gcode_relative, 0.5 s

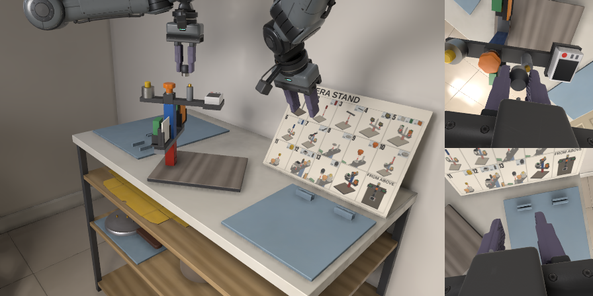R 351 -312 278, 53 0 -85, 0 -100 0, 43. L 271 49 325, 1 1 -100, 57 -82 0, 25. Base. Camera -359 -756 511, 65 65 -39, 72 -69 4

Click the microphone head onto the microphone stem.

T2 G91 G1 X3.3 Y-12.6 Z-12.1 A0.0 B0.0 C0.0 S0.3
